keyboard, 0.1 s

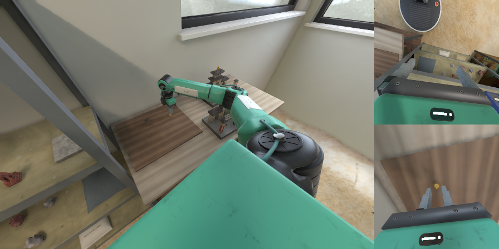R -116 570 631, 0 100 0, 58 0 -81, 27. L -382 256 -66, 0 100 0, -75 0 -66, 110. Base. Head -41 48. Camera 1477, 0 75 67, 100 0 0

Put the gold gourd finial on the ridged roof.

R> a1 f6
